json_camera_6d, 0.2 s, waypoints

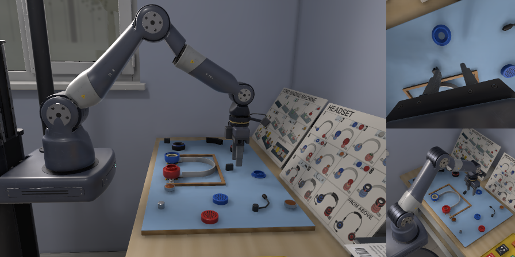R 148 105 934, -2 97 26, 5 26 -97, 49. Base. Camera 409, 1 -97 -25
{"arm": {"position": [0.148, 0.105, 0.934], "rotation": [0.998, 0.004, 0.057, 0.054, 0.256, -0.965], "gripper": 0.049}, "base": [0.000, 0.000, 0.000]}

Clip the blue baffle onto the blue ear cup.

{"arm": {"position": [0.194, 0.114, 0.940], "rotation": [0.998, -0.002, 0.055, 0.054, 0.256, -0.965], "gripper": 0.049}, "base": [0.000, 0.000, 0.001]}
